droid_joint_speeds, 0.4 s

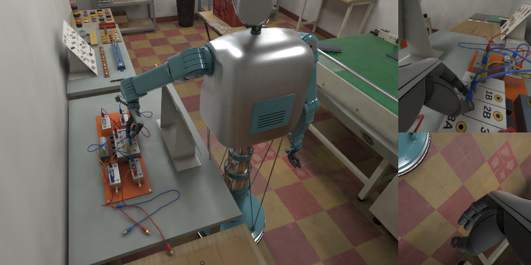R joints -14 14 -1 33 0 -23 1, -22 -415 569, -68 -22 -70, 73 -11 -67, 25, tips 15 27 124, 21 67 125, 4 67 126. L joints 47 49 -79 57 -103 106 61, 253 507 877, -36 60 -72, 82 57 7, 1, tips 12 -36 124, 16 -59 125, 7 -45 63. Torso joints 436. Base. Camera -797 554 1795, 69 -28 -67, -36 -93 2

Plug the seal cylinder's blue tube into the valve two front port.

[0.00, 0.00, 0.00, 0.01, 0.00, -0.01, 0.00, 0.74, 0.000, 0.000, 0.000, 0.000, 0.000, 0.000, 0.000, 0.000, 0.000, -0.01, -0.05, -0.01, -0.11, -0.02, -0.04, -0.05, 1.00, -0.001, -0.007, -0.003, 0.002, 0.007, -0.003, 0.000, 0.000, 0.000, 0.000, 0.000, 0.000, 0.000]
